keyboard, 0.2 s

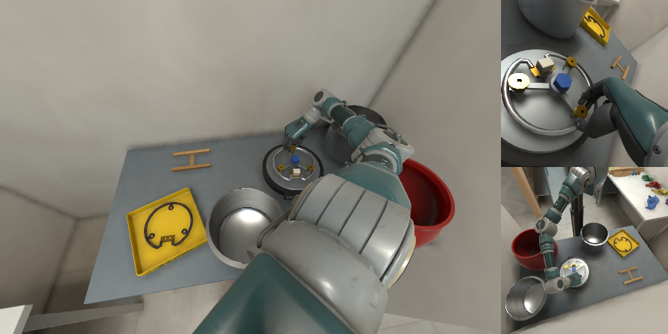R 188 632 530, 0 100 0, -91 0 -41, 23, tips 15 29 124, 24 67 125, 6 67 125, -10 40 66, -21 39 59. Base. Head -48 56. Camera 734, 0 83 56, 100 0 0

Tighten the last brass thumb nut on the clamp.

> s1 e23 x19 thumb 1 16 -6 index -1 -8 -3 middle 0 -8 -3 ring 0 0 -2 little 0 0 -3
